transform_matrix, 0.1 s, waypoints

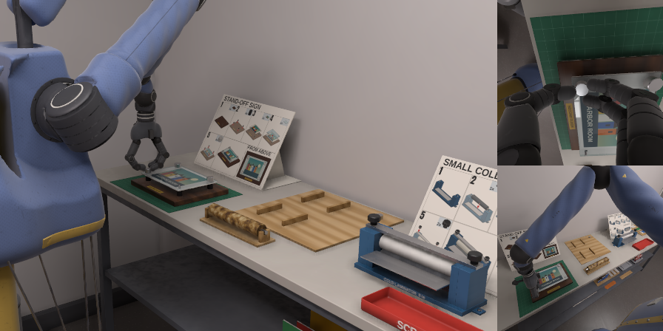R 601 299 62, 0 -1 -100, 98 -19 0, 13, tips 0 -18 158, 15 19 160, -15 15 161. Camera -678 -1639 766, 64 71 -29, 74 -67 1
matrix: 0.189 0.982 -0.002 0.601 0.982 -0.189 -0.006 0.299 -0.006 -0.001 -1.000 0.062; gripper: 0.013; thumb: 0.000 -0.018 0.158; index: 0.015 0.019 0.160; middle: -0.015 0.015 0.161

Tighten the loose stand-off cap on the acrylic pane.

matrix: 0.449 0.893 -0.004 0.601 0.893 -0.449 -0.004 0.301 -0.006 -0.002 -1.000 0.061; gripper: 0.000; thumb: 0.000 -0.013 0.156; index: 0.015 0.015 0.158; middle: -0.015 0.009 0.158
